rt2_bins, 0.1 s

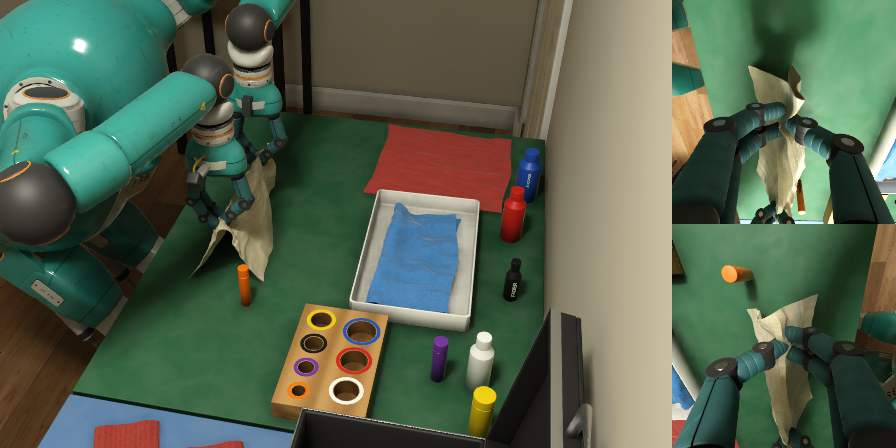R 366 -235 110, 0 0 -100, -100 3 0, 0, tips 0 -4 141, 12 7 144, -12 7 144. L 371 -60 111, 0 0 -100, 100 -2 0, 0, tips 0 7 143, 12 -7 143, -12 -6 143. Base. Camera 738 -1136 847, -17 77 -62, 98 21 0

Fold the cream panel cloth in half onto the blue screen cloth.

0 131 128 135 129 127 129 255 128 128 128 128 128 128 128 128 128 130 128 135 128 126 129 255 128 128 128 128 128 128 128 128 128 128 128 128
